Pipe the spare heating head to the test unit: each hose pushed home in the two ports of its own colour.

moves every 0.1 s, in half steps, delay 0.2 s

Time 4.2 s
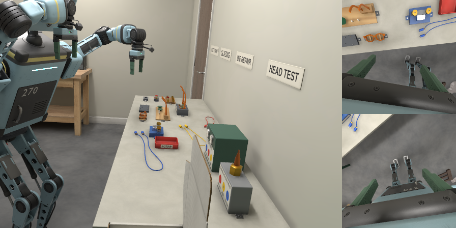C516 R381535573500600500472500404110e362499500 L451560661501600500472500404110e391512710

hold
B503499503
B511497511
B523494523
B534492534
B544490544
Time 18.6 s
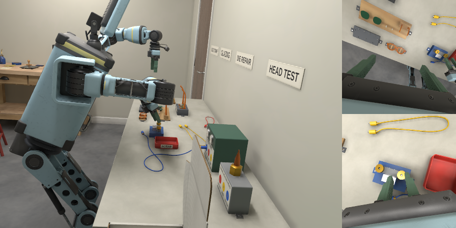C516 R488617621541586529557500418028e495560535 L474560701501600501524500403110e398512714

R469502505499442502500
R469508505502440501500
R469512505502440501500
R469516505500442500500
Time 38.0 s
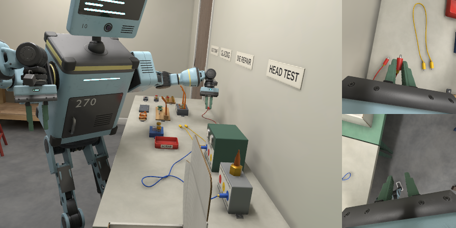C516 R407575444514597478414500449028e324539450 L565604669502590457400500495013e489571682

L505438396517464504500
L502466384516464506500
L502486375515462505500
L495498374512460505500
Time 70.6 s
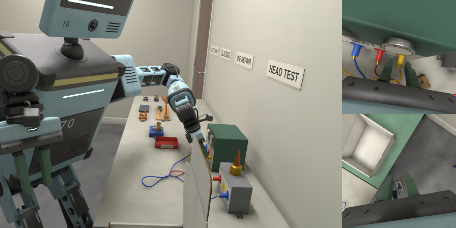C516 R442575367520597483433500425028e361539349 L547624534550587504509500400029e498551602

L476462614500460500500
L482474622500454500500e406552536
L487480623502452501500e421538525
L490486626503448500500e437526515
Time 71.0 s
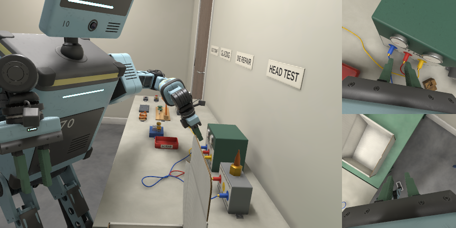C516 R442575367520597483433500425028e361539349 L541612554547587516533499406029e478562613

L493490628503446500500
L496494628502444501500
L497494626500444500500
L497498626503444500500e480508502
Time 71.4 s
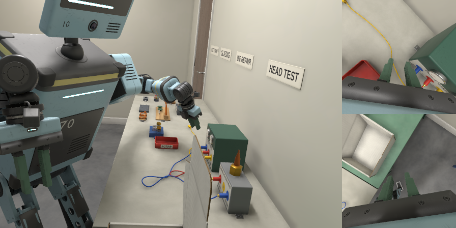C516 R442575367520597483433500425028e361539349 L539609581538587532566500424029e463569617

L497500626503444500500e492500501
L498502625503444500500e499496502
L498506625503446500500
L500508626503448500500
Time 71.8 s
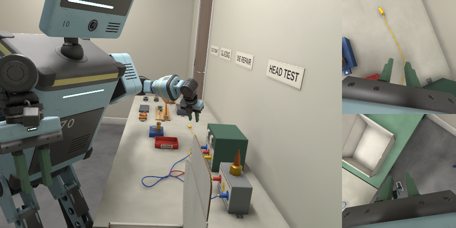C516 R442575367520597483433500425028e361539349 L538608609521587545591500458029e458572618

L500512626501450498500
L500520623501452498500
L499530621503456500500e541482495
L500544611503460500500e548478493
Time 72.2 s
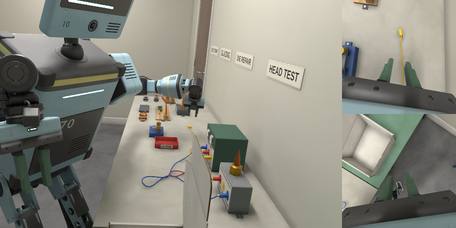C516 R442575367520597483433500425028e361539349 L538610636502587549600500496029e460572617

L502556593503466500500e550482488
L500556561501476498500e546486489
L502546531501486498500e528494489
L502526513
